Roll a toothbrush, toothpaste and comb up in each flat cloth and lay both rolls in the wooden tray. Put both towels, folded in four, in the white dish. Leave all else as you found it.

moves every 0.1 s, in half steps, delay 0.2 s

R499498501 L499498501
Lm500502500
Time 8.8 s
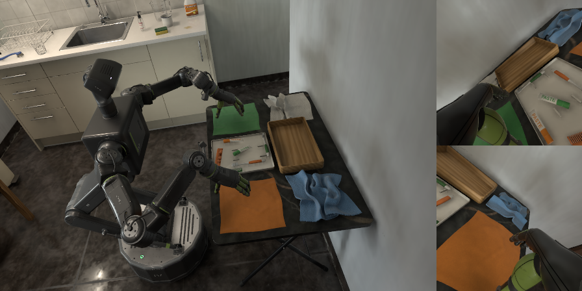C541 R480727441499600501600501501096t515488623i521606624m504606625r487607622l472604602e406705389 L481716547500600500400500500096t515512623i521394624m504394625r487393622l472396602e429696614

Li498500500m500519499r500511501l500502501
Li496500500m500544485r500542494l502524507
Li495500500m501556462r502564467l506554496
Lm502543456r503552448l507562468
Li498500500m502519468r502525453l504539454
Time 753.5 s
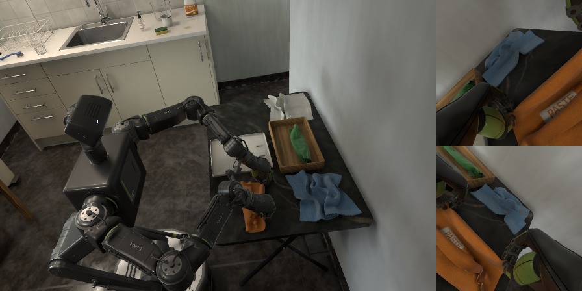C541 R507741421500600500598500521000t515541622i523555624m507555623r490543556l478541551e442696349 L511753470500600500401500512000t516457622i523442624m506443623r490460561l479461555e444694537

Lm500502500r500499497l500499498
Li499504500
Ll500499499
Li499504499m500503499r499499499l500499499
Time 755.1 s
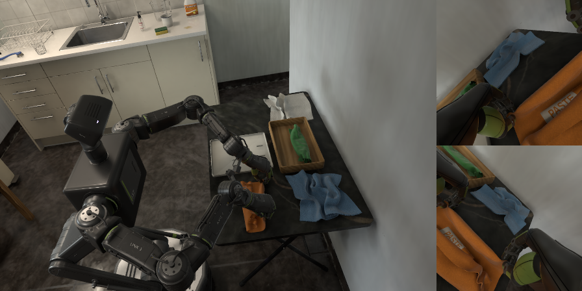C541 R507741421500600500598500521000t515541622i523555624m507555623r490543556l478541551e442696349 L510751470500600500401500512000t516457622i523443624m506444624r490457556l478459551e443692537

L487478499
R497498500 L486480500
R494498500 L486482500
R492496500 L486484500
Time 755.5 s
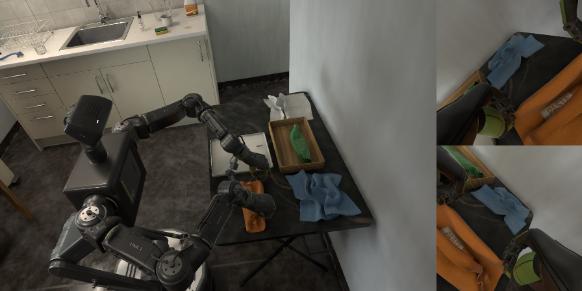C541 R507741421500600500598500521000t515541622i523554624m507555623r490543556l478541551e442696349 L508746470500600500401500512000t516457622i524444625m506445624r490457556l478459551e442690539

R489494500 L483486501
R487494499 L483488501
R487496499 L483488501
R487496499 L483490501
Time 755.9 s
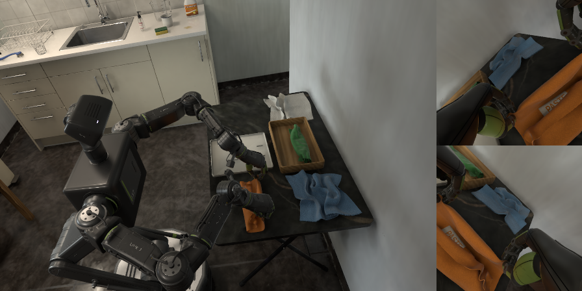C541 R505740421500600500598500521000t515541622i523554624m507555623r490543556l478541551e442696348 L505743470500600500401500512000t516457622i524444625m506445624r490457556l478459551e441689541

R486496500 L483492501e497488503
R483494501 L484492499e499490501
R480494501 L483492501
R479494499 L483494501
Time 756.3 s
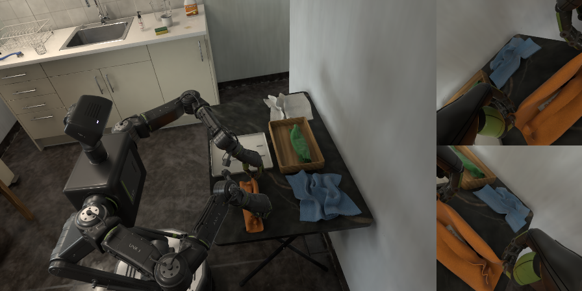C541 R503740421500600500598500521000t515541622i523554624m507555623r490543556l478541551e441696347 L502742471500600500401500512000t516457622i524444625m506445624r490457556l478459551e441688542

R479498499 L484498499
R486498500 L490496499
hold
hold
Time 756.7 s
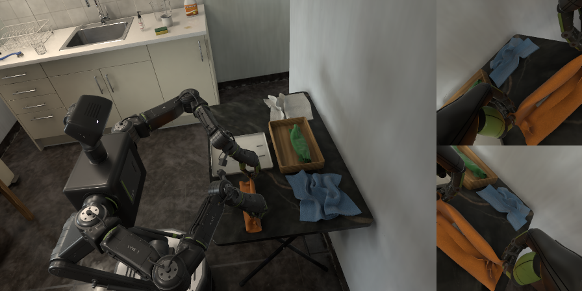C541 R499739421500600500598500521000t515541622i523554624m507555623r490543556l478541551e440696346 L498741470500600500401500512000t516457622i524444625m506445624r490457556l478459551e440687543

hold
hold
hold
R499496501
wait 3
R492498500 L492498500
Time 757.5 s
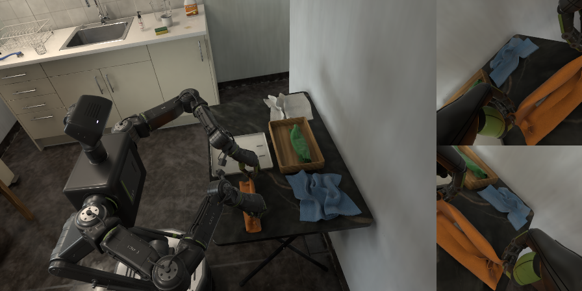C541 R499739421500600500598500521000t515541622i523554624m507555623r490543556l478541551e440696346 L498741470500600500401500512000t516457622i524444625m506445624r490457556l478459551e440687543

R486498500 L484498499
R484500499 L483498501
R484500499 L483498501
R483500501 L483500501
R483500501 L483500501
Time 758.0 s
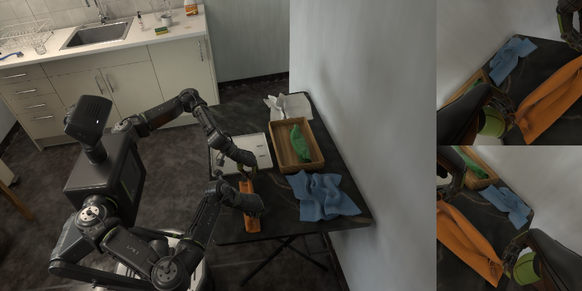C541 R496739421500600500598500521000t515541622i523554624m507555623r490543556l478541551e440696345 L496741471500600500401500512000t516457622i524444625m506445624r490457556l478459551e439687544

R484502499 L483500501
R486504500 L483500498
R486504500 L483504498
R486506500 L483506501
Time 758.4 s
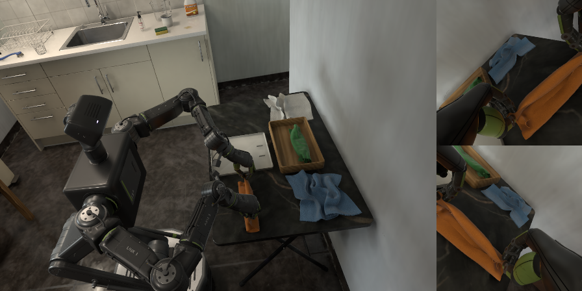C541 R493740421500600500598500521000t515541622i523554624m507555623r490543556l478541551e439697344 L492741471500600500401500512000t516457622i524444625m506445624r490457556l478459551e438688545

R486508500 L484506502
R487508499 L483506501
R490504499
hold
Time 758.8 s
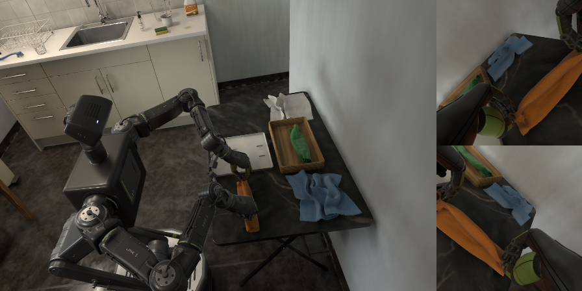C541 R490742421500600500598500521000t515541622i523554624m507555623r490543556l478541551e438698343 L489743470500600500401500512000t516457622i524444625m506445624r490457556l478459551e438689546

hold
hold
hold
hold
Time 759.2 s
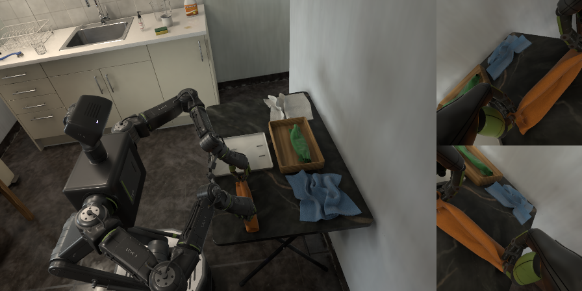C541 R489742421500600500598500521000t515541622i523554624m507555623r490543556l478541551e438698343 L488743470500600500401500512000t516457622i524444625m506445624r490457556l478459551e438689546

hold
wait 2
R492500500 L494502500
R486504500 L490504499
R484508499 L489506500
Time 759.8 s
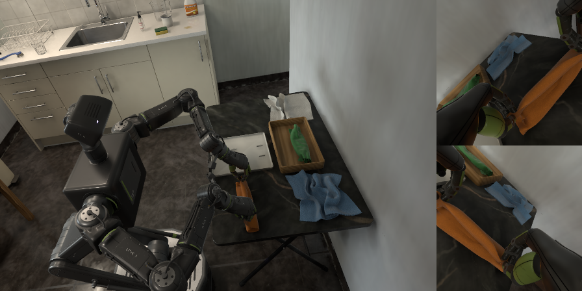C541 R489743421500600500598500521000t515541622i523554624m507555623r490543556l478541551e438698343 L488744470500600500401500512000t516457622i524444625m506445624r490457556l478459551e438689546

R483508501 L489506500
R484508499e499496499 L489506500
R486510500e499498499 L489506500e499498501
R486508500 L490506499
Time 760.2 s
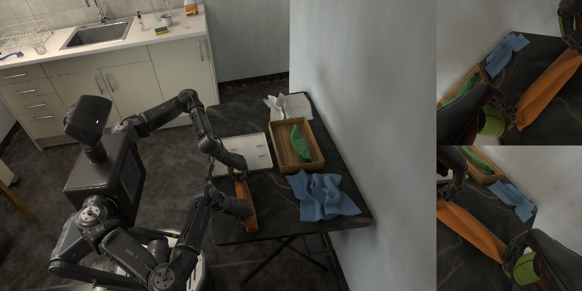C541 R486745421500600500598500521000t515541622i523554624m507555623r490543556l478541551e437699342 L486745470500600500401500512000t516457622i524444625m506445624r490457556l478459551e437690547

R486510500 L492504500
R486510500 L492508500
R486510500 L492508500
R487510499 L490508499
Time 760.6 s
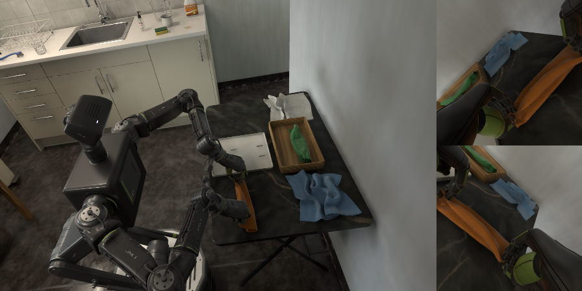C541 R483747421500600500598500521000t515541622i523554624m507555623r490543556l478541551e436700341 L484747470500600500401500512000t516457622i524444625m506445624r490457556l478459551e437690547

R489510500 L492506500
L494504500
R497500500
hold
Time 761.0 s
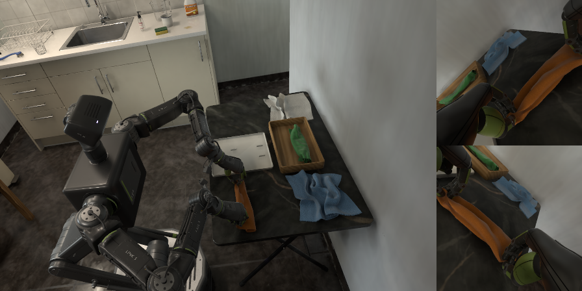C541 R481749421500600500598500521000t515541622i523554624m507555623r490543556l478541551e436701341 L483749470500600500401500512000t516457622i524444625m506445624r490457556l478459551e437691547

hold
hold
hold
hold
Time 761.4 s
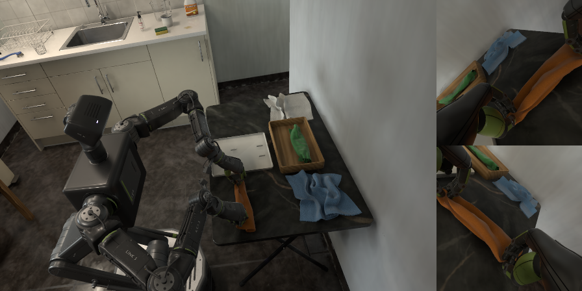C541 R481750421500600500598500521000t515541622i523554624m507555623r490543556l478541551e436701341 L483749470500600500401500512000t516457622i524444625m506445624r490457556l478459551e437691547

hold
hold
hold
hold
